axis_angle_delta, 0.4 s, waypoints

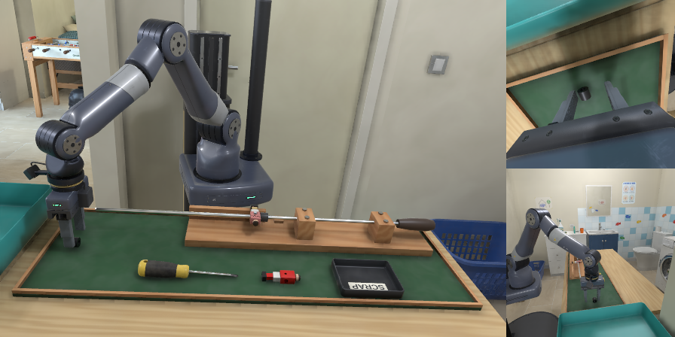R 414 -404 814, -1 1 -100, -97 25 1, 54. Base. Camera 1200 -271 1332, -86 30 -42, 29 95 8

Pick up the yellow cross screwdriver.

position: 0.3 0.4 6.2; rotation: 0.90 -0.43 0.00 1.1
base: 0.0 0.0 0.0
